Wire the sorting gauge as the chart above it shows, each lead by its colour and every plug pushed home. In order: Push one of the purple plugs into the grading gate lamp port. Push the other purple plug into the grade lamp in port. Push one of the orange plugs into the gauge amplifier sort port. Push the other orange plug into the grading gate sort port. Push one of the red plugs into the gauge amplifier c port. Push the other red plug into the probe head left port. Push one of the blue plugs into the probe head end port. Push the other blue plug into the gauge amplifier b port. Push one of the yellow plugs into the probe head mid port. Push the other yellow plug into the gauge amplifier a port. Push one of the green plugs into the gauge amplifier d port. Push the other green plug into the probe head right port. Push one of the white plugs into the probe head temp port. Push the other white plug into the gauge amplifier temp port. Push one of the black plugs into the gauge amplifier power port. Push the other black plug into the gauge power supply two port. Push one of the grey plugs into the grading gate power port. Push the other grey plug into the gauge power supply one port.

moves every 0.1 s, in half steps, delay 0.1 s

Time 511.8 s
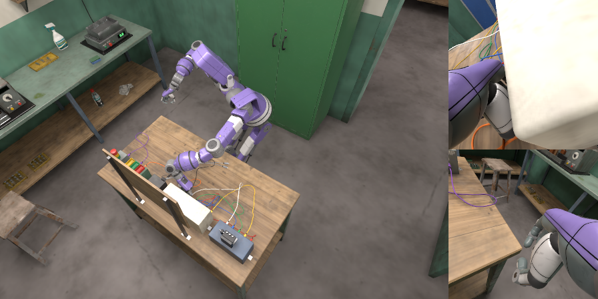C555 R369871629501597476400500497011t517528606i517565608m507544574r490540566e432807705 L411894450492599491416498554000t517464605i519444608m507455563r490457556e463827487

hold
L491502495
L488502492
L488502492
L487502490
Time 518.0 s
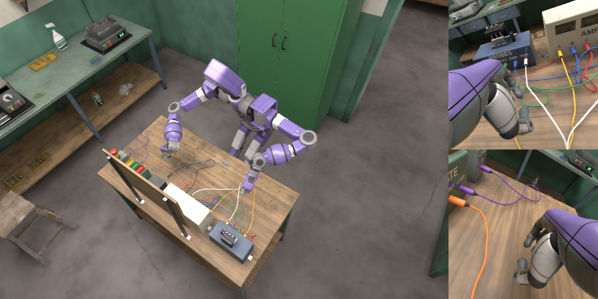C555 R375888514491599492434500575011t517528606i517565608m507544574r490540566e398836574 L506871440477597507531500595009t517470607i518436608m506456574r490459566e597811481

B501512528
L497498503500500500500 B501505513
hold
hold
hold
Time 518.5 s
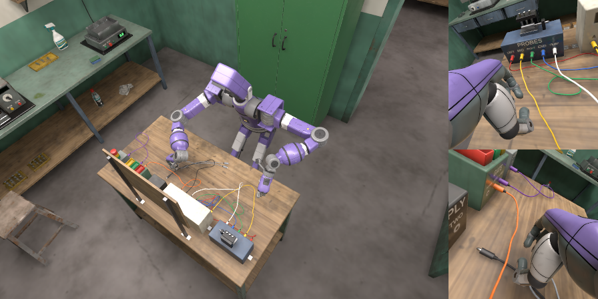C555 R385888497492599491428500569011t517528606i517565608m507544574r490540566e402836558 L523871436476597505522500598009t517470607i518436608m506456574r490459566e609811485

hold
R493512488
R482526477
R473540468
R469546463500502500500
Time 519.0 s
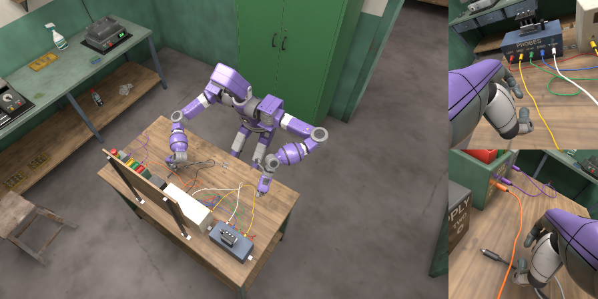C555 R383890495492599491428500569011t517528606i517565608m507544574r490540566e403837556 L522871436476597505522500598009t517470607i518436608m506456574r490459566e609811485

R476546469
R484542478
R492534491
R497522497
R500512500
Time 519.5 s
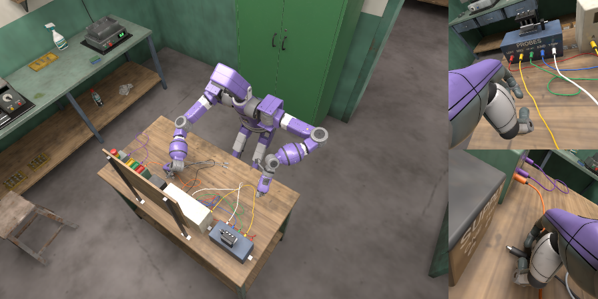C555 R377902489492599492428500570011t517528606i517565608m507544574r490540566e410840548 L522871436476597505522500598009t517470607i518436608m506456574r490459566e609811485

hold
R500500500
hold
Rt500502500i500497500
Rt501504500i501495500
hold
Rt500503500i500495500
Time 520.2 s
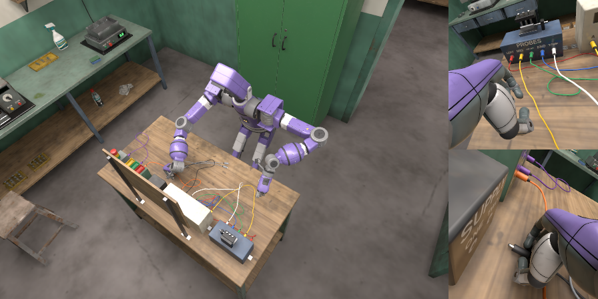C555 R377903489492599491428500570008t517530606i518563608m507544574r490540566e410841548 L522871436476597505522500598009t517470607i518436608m506456574r490459566e609811485

Rt500502500i500495500
Rt500502500
Rt500502500i501495500
Rt500502498i500496498
Rt501511494i502489493m500500498r500501498
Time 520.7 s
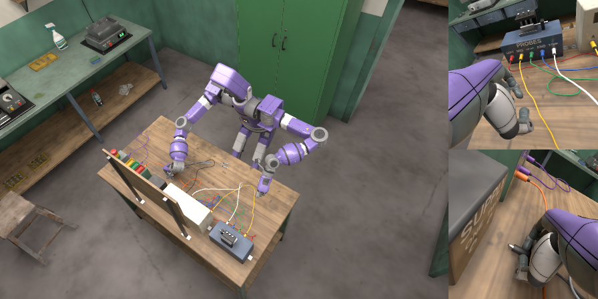C555 R377903489492599491428500570002t518533607i518557608m507544574r490540566e410841548 L522871436476597505522500598009t517470607i518436608m506456574r490459566e609811485

Rt502519489i504483488m500500497r500500497
Rt503520489i504482488m500500497
R500492500m500500497r500500497
R501482502i504482488m500500497r500500497
R503466503m500500497
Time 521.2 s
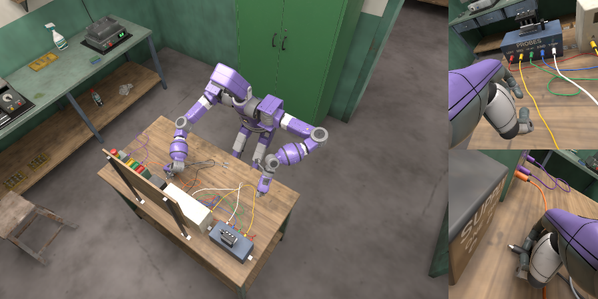C555 R377903489492599492428500570000t518536605i519555607m507544570r490540562e410840548 L522871436476597505522500598009t517470607i518436608m506456574r490459566e609811485

R505454502500498500500m500500497r500501497e482478510
R493446488500492500500e487468499
R477448473500486500500t503519489m500500497r500501497
R474462465500486500500
R478476468500488500500
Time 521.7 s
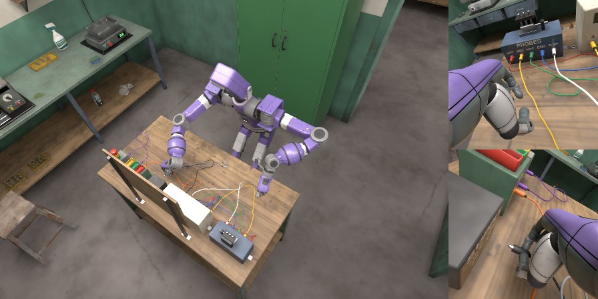C555 R376892487492599491425500567000t518536605i519556607m507544566r490541559e407834548 L522871436476597505522500598009t517470607i518436608m506456574r490459566e609811485

R486486482500492500500m500501498r500501499
hold
hold
hold
hold
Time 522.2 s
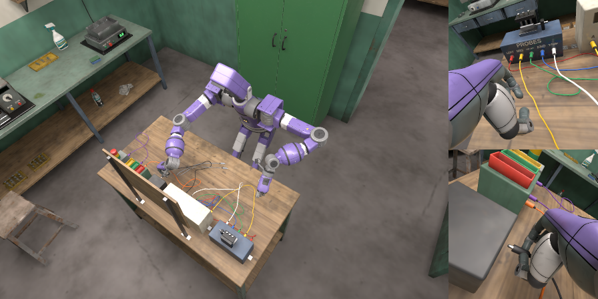C555 R373887482493599491421500561000t518536605i519556607m507545563r490542556e408832545 L522871436476597505522500598009t517470607i518436608m506456574r490459566e609811485

hold
hold
R499502503
hold
R500500500
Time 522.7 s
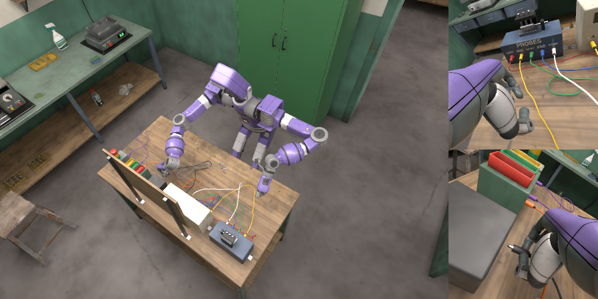C555 R372888482493599491421500561000t518536605i519556607m507545563r490542556e408832545 L522871436476597505522500598009t517470607i518436608m506456574r490459566e609811485

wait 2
R504502509495500493500
R511504519487502486500
R513508529482504477500
R516510532480504474500
R518510536478502470500
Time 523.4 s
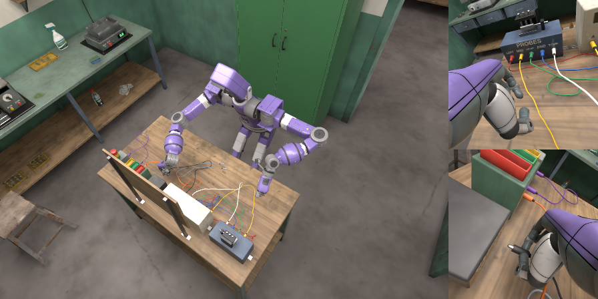C555 R375889485502598483422512561000t518536605i519556607m507545563r490542556e404834553 L522871436476597505522500598009t517470607i518436608m506456574r490459566e609811485

R517510534478502470500
R515508530481502476500e480506561
R512506523486502482500
R507502512491502489500
R502502504
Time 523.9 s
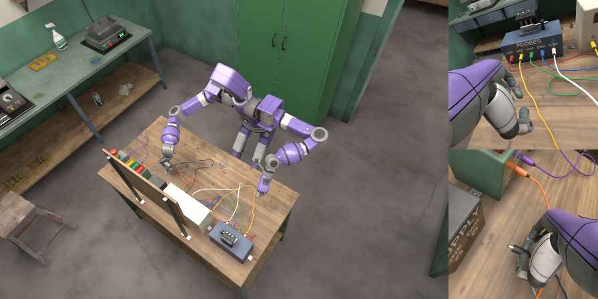C555 R380890493523591465429540558000t518536605i519556607m507545563r490542556e398837569 L522871436476597505522500598009t517470607i518436608m506456574r490459566e609811485

R500500500
hold
R499500498
R492504491
R484508478
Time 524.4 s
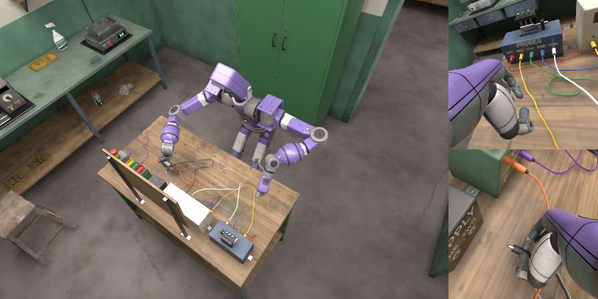C555 R380891493524590464431542558000t518536605i519556607m507545563r490542556e398837570 L522871436476597505522500598009t517470607i518436608m506456574r490459566e609811485

R477510466502500499500
R473512462
R472512464
R475508467
R480504474
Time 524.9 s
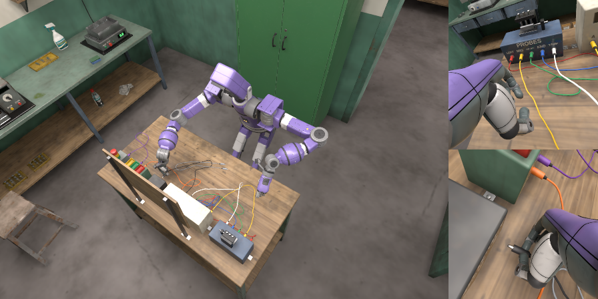C555 R373894485525590465431542559000t518536605i519556607m507545563r490542556e402836560 L522871436476597505522500598009t517470607i518436608m506456574r490459566e609811485

R486500482
R491498489
R494500492
hold
hold
